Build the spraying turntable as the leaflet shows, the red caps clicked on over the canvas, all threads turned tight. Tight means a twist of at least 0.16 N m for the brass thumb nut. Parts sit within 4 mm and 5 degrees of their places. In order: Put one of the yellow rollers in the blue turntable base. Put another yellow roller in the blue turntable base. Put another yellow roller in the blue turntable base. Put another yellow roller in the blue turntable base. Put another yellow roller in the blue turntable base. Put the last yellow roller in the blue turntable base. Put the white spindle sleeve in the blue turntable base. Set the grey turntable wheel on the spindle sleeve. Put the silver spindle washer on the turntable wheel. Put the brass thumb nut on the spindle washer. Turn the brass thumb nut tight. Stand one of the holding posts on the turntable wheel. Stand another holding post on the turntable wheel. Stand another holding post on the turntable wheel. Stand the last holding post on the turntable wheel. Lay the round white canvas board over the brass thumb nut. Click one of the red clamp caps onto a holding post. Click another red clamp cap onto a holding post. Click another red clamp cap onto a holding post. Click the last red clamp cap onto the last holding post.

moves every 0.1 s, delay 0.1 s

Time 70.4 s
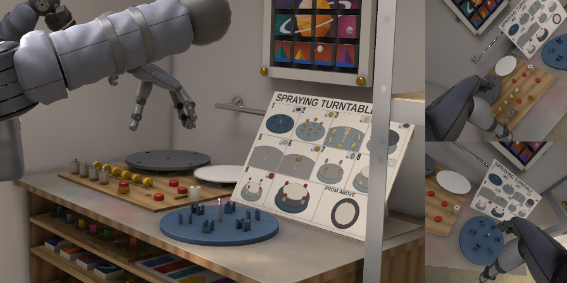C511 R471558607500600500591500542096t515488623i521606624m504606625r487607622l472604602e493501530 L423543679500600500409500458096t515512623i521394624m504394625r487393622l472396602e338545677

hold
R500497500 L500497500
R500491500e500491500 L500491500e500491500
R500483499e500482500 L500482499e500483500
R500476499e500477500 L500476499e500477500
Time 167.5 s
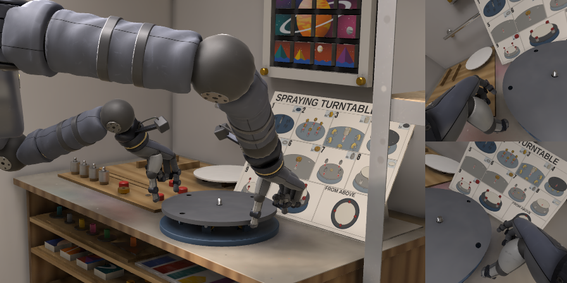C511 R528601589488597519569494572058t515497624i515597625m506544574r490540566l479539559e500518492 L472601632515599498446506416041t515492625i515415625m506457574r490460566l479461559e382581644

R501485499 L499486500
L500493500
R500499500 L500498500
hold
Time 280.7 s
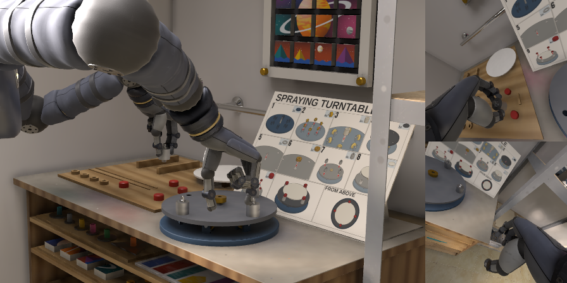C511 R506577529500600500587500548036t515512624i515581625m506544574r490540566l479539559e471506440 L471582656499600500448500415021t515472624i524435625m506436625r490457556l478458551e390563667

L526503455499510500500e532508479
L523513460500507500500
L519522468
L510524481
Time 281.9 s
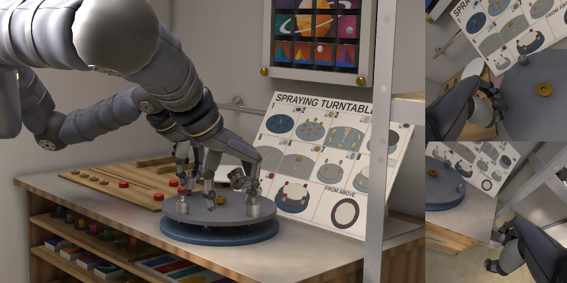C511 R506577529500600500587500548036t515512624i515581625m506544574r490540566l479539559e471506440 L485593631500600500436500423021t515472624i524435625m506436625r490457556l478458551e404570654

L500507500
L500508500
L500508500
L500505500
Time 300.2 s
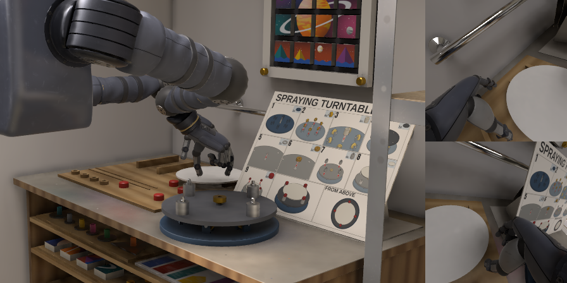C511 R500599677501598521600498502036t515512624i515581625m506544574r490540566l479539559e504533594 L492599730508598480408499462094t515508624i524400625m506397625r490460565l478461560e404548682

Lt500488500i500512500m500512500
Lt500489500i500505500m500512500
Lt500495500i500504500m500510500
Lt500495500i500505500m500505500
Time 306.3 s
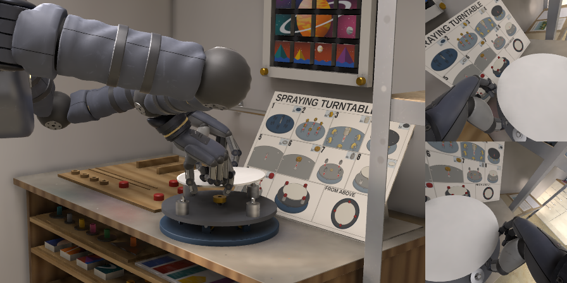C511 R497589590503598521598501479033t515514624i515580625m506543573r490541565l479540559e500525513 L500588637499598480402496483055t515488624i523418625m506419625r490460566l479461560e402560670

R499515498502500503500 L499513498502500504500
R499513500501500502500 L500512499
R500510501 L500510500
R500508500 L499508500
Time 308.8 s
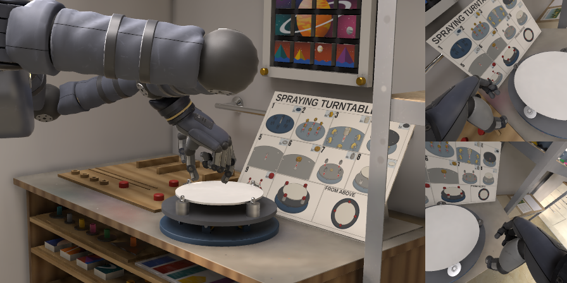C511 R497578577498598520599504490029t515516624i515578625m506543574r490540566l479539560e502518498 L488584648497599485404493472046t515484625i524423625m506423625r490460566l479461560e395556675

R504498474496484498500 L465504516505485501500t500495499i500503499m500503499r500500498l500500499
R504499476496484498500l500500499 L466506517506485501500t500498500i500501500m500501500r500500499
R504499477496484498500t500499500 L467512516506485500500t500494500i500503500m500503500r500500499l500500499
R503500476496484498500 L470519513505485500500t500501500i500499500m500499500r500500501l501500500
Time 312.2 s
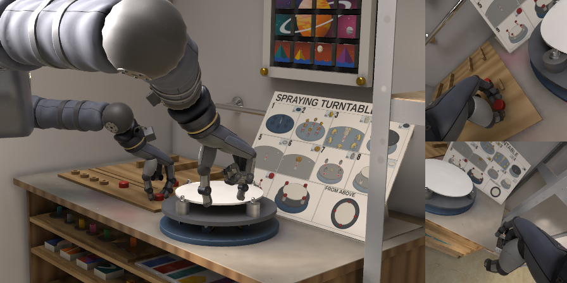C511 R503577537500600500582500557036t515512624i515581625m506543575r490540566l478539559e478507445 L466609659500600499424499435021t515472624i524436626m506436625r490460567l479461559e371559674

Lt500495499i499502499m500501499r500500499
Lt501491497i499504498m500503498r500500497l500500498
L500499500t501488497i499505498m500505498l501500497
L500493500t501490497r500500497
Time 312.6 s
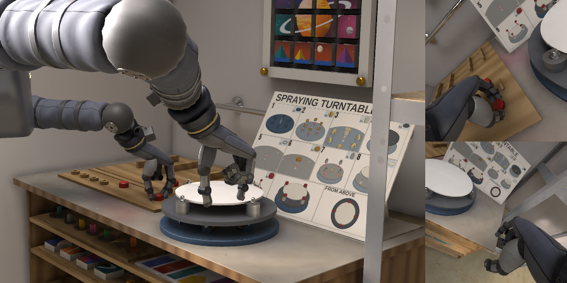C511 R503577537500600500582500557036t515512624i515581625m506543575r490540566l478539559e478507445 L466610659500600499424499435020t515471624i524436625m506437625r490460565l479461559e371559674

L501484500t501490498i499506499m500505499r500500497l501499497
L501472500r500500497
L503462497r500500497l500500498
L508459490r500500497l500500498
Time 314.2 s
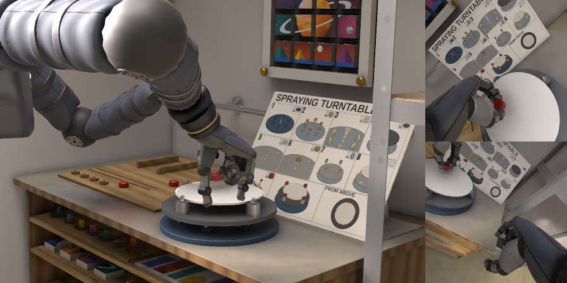C511 R503577537500600500582500557036t515512624i515581625m506543575r490540566l478539559e478507445 L500586616499600500417499444019t515471624i524437626m506437625r490458556l478459551e421567650

L531500462500504500500
L529500464500503500500
L526500467500503499500
L518502476
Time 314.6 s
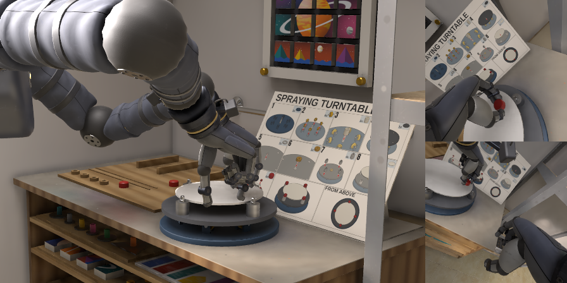C511 R503577537500600500582500557036t515512624i515581625m506543575r490540566l478539559e478507445 L515586598499600500414499449019t515471624i524437626m506437625r490458556l478459551e434564637

L511504486
L505503494
hold
hold
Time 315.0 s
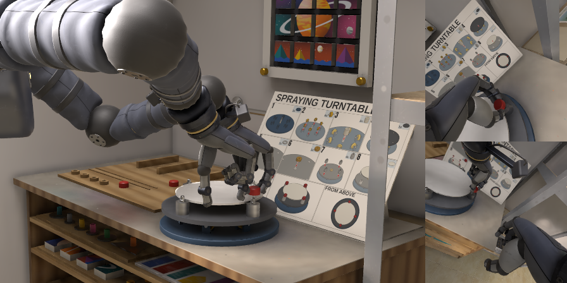C511 R503577537500600500582500557036t515512624i515581625m506543575r490540566l478539559e478507445 L519587592500600500414500450019t515471624i524437626m506437625r490458556l478459551e439563630

hold
L499500501
L498500501
L498503501
L499506500
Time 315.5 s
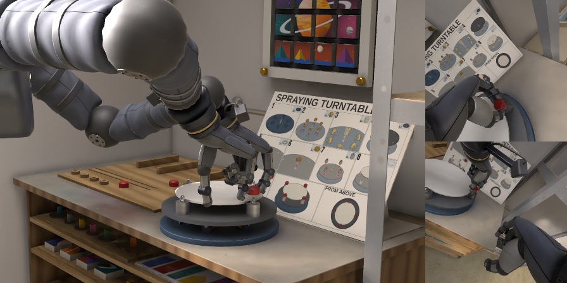C511 R503577537500600500582500557036t515512624i515581625m506543575r490540566l478539559e478507445 L519588592500600500414500450019t515471624i524437626m506437625r490458556l478459551e438563630

L500507500
L500506500
L499504500
hold
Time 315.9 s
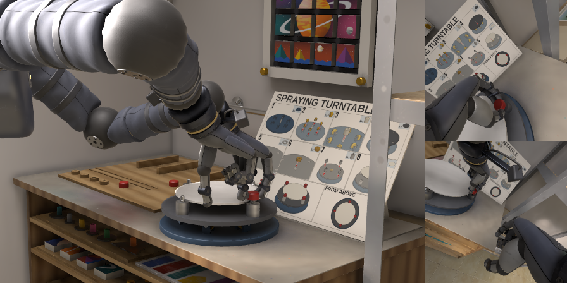C511 R503577537500600500582500557036t515512624i515581625m506543575r490540566l478539559e478507445 L519590592500600500414500450019t515471624i524437626m506437625r490458556l478459551e438564630

hold
hold
Lt501495499i500503499m500503499
Lt500501500i500501500m500501500
Lt500502500i500498500m500498500
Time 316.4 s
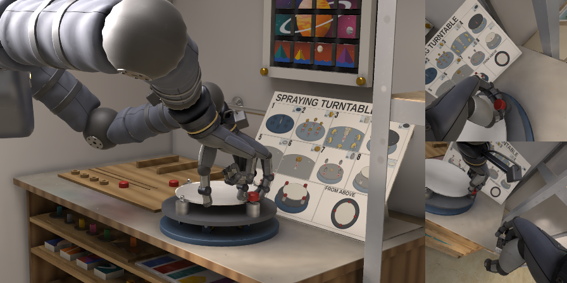C511 R503577537500600500582500557036t515512624i515581625m506543575r490540566l478539559e478507445 L519591592500600500414500450019t515471624i524437626m506437625r490458556l478459551e437564630

Lt500502500i500497500m500497500
Lt500503500i500496500m500496500
hold
Lt500501500i500498500m500497500r500500503l500500502
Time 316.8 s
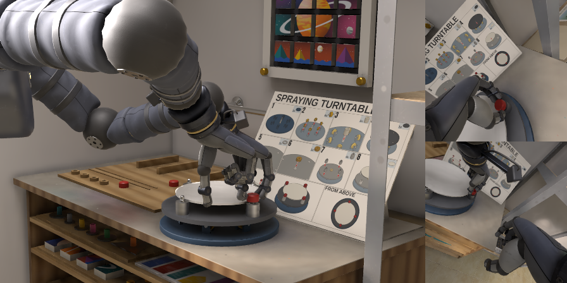C511 R503577537500600500582500557036t515512624i515581625m506543575r490540566l478539559e478507445 L519590592500600500414500450026t515474624i524433626m506434625r490458556l478459551e437564630

Lr500501504l500501503
L500495500m500499500r500503505l501502506
L501487500r500501505
L501486500t500491500i500506500m500509500r500501506l501501505e506493502
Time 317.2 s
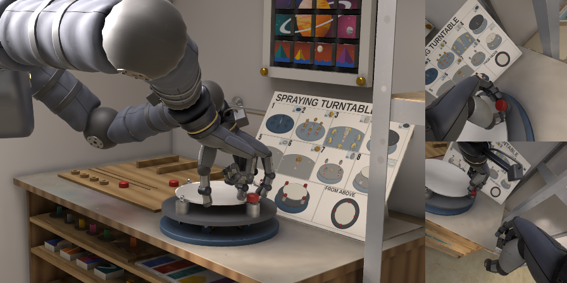C511 R503577537500600500582500557036t515512624i515581625m506543575r490540566l478539559e478507445 L519590592500600500414500450029t515475624i524432626m506431625r490459560l478460555e438564630

L500493500t500489500m500511500
Lt500495500i500506500m500506500l500500502
Lt500495500i500507500m500504500
Lt500497499i499503499m500502499
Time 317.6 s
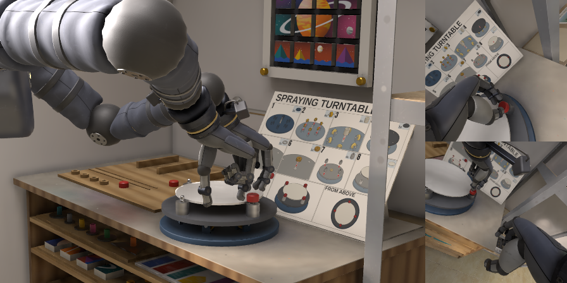C511 R503577537500600500582500557036t515512624i515581625m506543575r490540566l478539559e478507445 L519586592500600500414500450013t515467625i524438626m507440626r490460566l479461560e439562631

Lt500498500i499503500m500502500
Lt500497499i499503499m500502499
Lt500494498i500505499m500504499r500499498l500500498
L500503500t499500500i500501500m499500500r500499500l500501500
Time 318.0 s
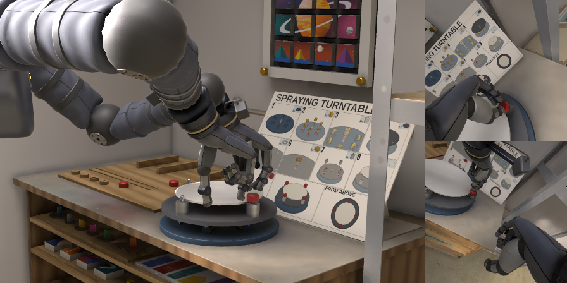C511 R503577537500600500582500557036t515512624i515581625m506543575r490540566l478539559e478507445 L519586592500600500414500450005t515463624i523443625m507443625r490460566l479461560e439562631

L500508500m500499501l500500501
L500512500m500498501r500500501l500500501
L500513500
L499515500i501498500
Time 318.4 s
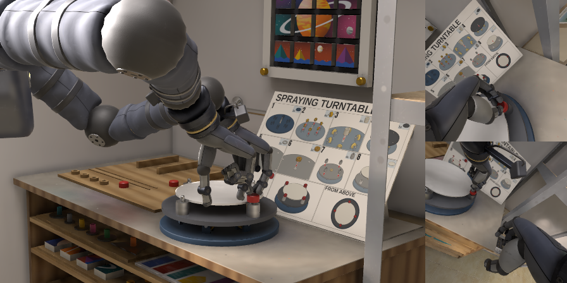C511 R503577537500600500582500557036t515512624i515581625m506543575r490540566l478539559e478507445 L519588592501600500414501450004t515463624i523444625m506444625r490459566l478461560e438563631

Lt500502501
Li501497501m500498501
hold
Lm500497502
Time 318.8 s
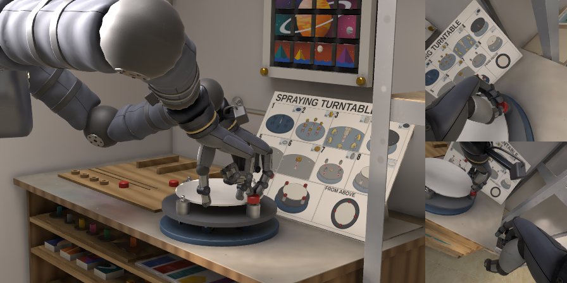C511 R503577537500600500582500557036t515512624i515581625m506543575r490540566l478539559e478507445 L519588592502600500414501450004t515463624i523444625m506444624r490460566l478461560e438563630

Lt500502501i501496501
L498516502m500497502
L498518502t500503501
L499519501i501496502
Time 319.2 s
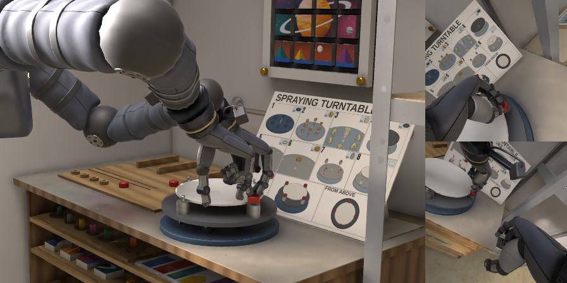C511 R503577537500600500582500557036t515512624i515581625m506543575r490540566l478539559e478507445 L519588592502600500414502450004t515462624i523444625m506444624r490460566l478461560e438564631

Lt500504501i501496502m500496503
hold
hold
L498506502t500505501i501495501
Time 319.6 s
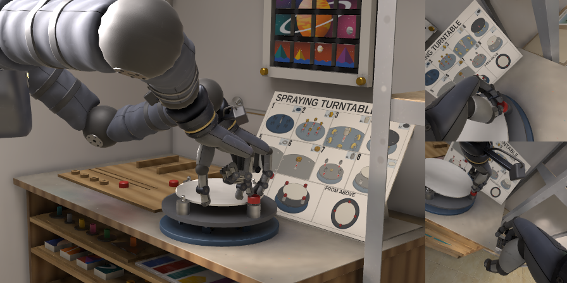C511 R503577537500600500582500557036t515512624i515581625m506543575r490540566l478539559e478507445 L519588592502600500414502450004t515462624i523444625m506443625r490460566l478461560e438564630

L498496503t500509501i501491501m501492502
L497492506t500520500i502481500m501482501
L494491512t500517499i500480499m500477499
L487493524500496500500t500511500i499489500m500488499
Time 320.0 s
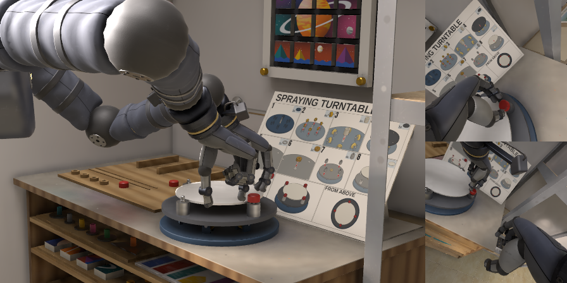C511 R504578537500600500582500557036t515512624i515581625m506543575r490540566l478539559e478507445 L518586594500600500414500450030t515475625i525430626m507430627r490460566l478461560e438563631

L482496535500492500500t500504500i499498500m499498499e485503524
L480499542500489500500e482504526
L479501545500486500500e480505524
L478500546500484501500m500501500e479504522
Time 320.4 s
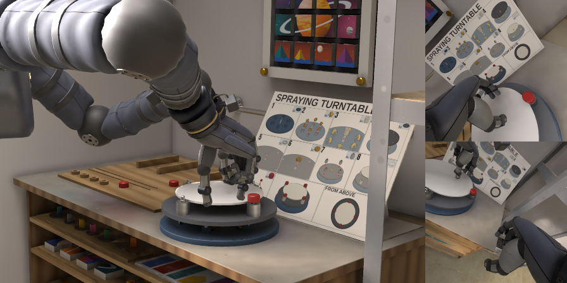C511 R503577537500600500582500557036t515512624i515581625m506543575r490540566l478539559e478507445 L510585610500600500421500439043t515482624i524424626m506424625r490460566l478461560e432565641

L478500545500484501500e480503520
L478500545500483500500e480503519
L478501545500483500500e480502518
L479500544500483500500e481501517
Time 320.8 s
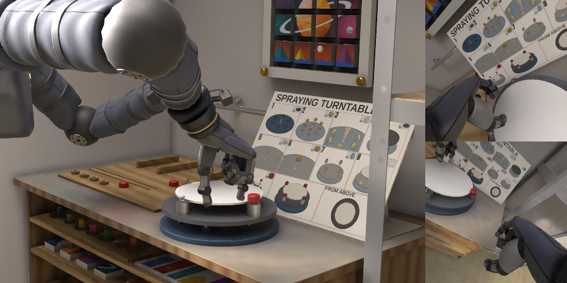C511 R503577537500600500582500557036t515512624i515581625m506543575r490540566l478539559e478507445 L501585630501600499439500421043t515482624i524424626m506425625r490460566l478461560e423566650

L479500544500482501500
L478500544500482501500
L478500545501483500500
L478501545501484500500
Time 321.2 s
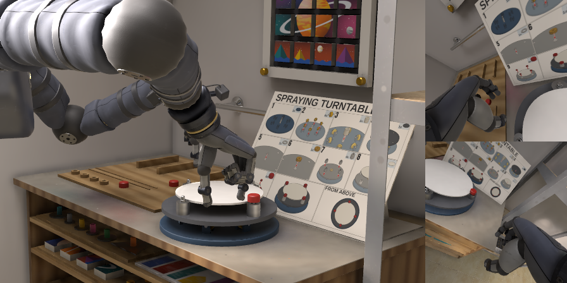C511 R503577537500600500582500557036t515512624i515581625m506543575r490540566l478539559e478507445 L491585650500600499462499407043t515482624i524424626m506425625r490460566l478461560e414567657

L478502545500484501500e480494518
L479509543500485501500e479494517
L481518540501487500500e478498511
L487529527500491500500
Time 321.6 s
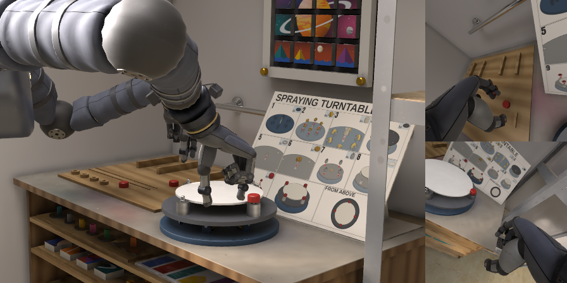C511 R503577537500600500582500557036t515512624i515581625m506543575r490540566l478539559e478507445 L482588669500600499485499401043t515482624i524424626m506425625r490460566l478461560e405565664

L493536514500495500500
L497531505
L499521501
L500510500
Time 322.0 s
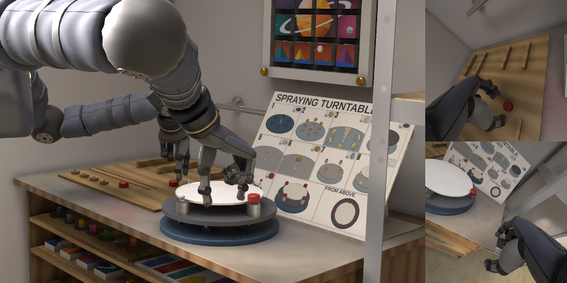C511 R503577537500600500582500557036t515512624i515581625m506543575r490540566l478539559e478507445 L478601675500600499492499400043t515482624i524424626m506425625r490460566l478461560e398568664

hold
hold
L503508499i500501500
L505515499t500495499i499503499m500502499r500500499l501500499
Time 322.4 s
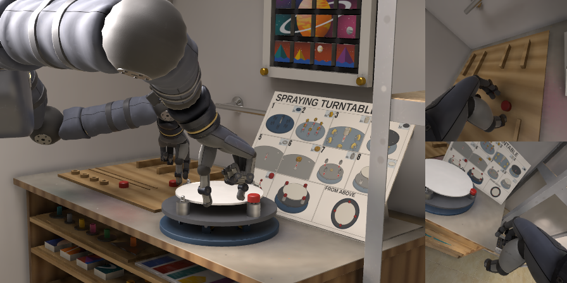C511 R503577537500600500582500557036t515512624i515581625m506543575r490540566l478539559e478507445 L479603675500600500492500400043t515482624i524424626m506425625r490460566l478461560e398568663

L503516499t500498500i500502500m500502500r500501500l501500500
L500514500t500496500i500502500m500502500r500500499
L499509500t500501500i500499500m500499500r500500501
Li500501500m500501500
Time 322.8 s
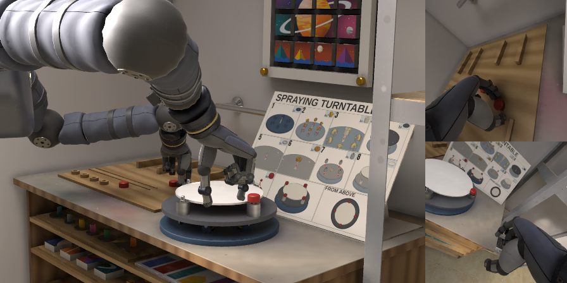C511 R503577537500600500582500557036t515512624i515581625m506543575r490540566l478539559e478507445 L480610675500600499492499400037t515479624i524427625m506427625r490460565l479461560e398570661

Lt500501500i500499500
Lt500497500i500504500m500504500
Lt500496500i500505500m500505500
Lt500496500m500505500
Lt500497500i500505500m500505500
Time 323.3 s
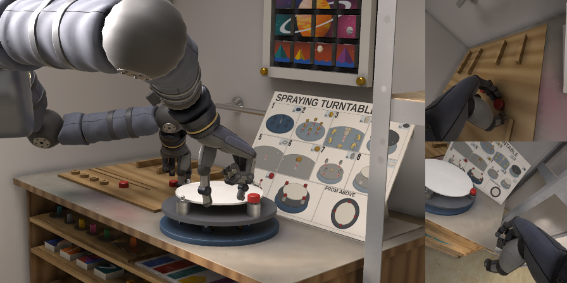C511 R503577537500600500582500557036t515512624i515581625m506543575r490540566l478539559e478507445 L480610675500600500492500400035t515478624i524428625m506429625r490460566l479461560e398570661

Lt500497500i500505500m500505500
Lt500497500i500505500m500505500
Lt500497500i500506500m500505500
Lt500497500i500506500m500505500
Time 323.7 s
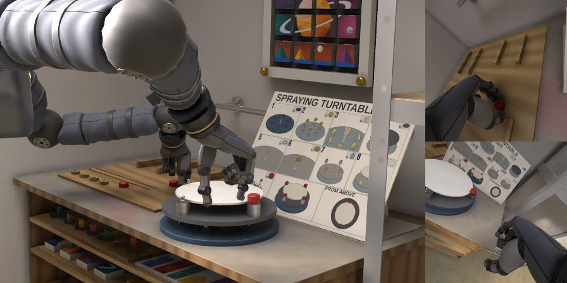C511 R503577537500600500582500557036t515512624i515581625m506543575r490540566l478539559e478507445 L480610675500600500492500400024t515474624i524433626m506436625r490460566l479461560e398570661

Lt500501500i500506500m501500500
Lm500499500
Lt500495499i499503499m500502499r500500499l500500499
Lt501489498i499504498m500505498r500500497l500500498
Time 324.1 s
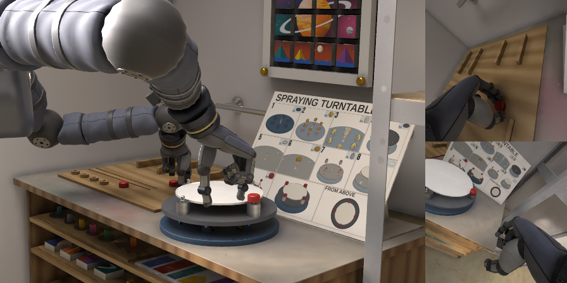C511 R503577537500600500582500557036t515512624i515581625m506543575r490540566l478539559e478507445 L480609675500600500492500400022t515475624i524438626m507437626r490460566l479461560e398570661

L500500500t501486497i499505498m500507498l500500497
L500493500i499506498m500505498r500500497
L501484500m499506498r500500497l501500497
L501471500500504500500r500500497e503490511
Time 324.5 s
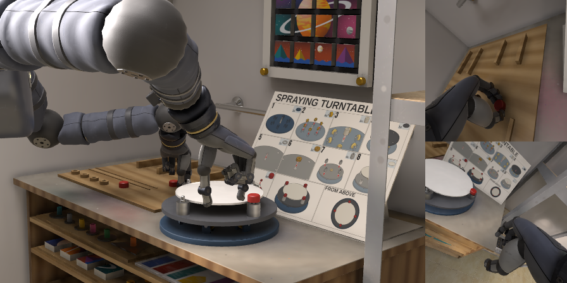C511 R503577537500600500582500557036t515512624i515581625m506543575r490540566l478539559e478507445 L480608675500600500492500400019t515472624i524438626m507439625r490460563l479461557e398570661

L502461498500508500500r500500497l501499498
L507457492500510500500r500500497l500500498
L515460484500512500500
L524472474500513500500r500499497l500500498
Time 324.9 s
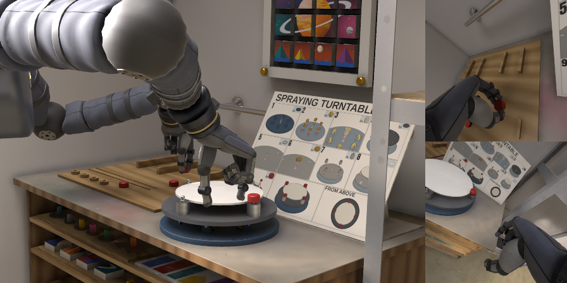C511 R503577537500600500582500557036t515512624i515581625m506543575r490540566l478539559e478507445 L481593673500600500482500402019t515472624i524438626m506439625r490460560l479460554e400566665

L530485466500513500500
L533494463500514500500
L534498463500515500500r499499499l500499499e528497487
L533500463500514500500e527496486
